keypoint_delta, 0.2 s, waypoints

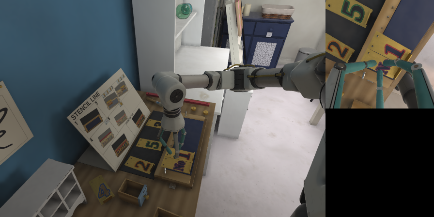R 37 634 541, 5 100 -2, 94 -6 -32, 18, tips 0 -15 200, 13 8 200, -13 8 200. Base. Camera 716, -1 60 80, 100 2 0

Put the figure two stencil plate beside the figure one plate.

R416504492529500489527491486t500500500i500500500m500500500 B500500500
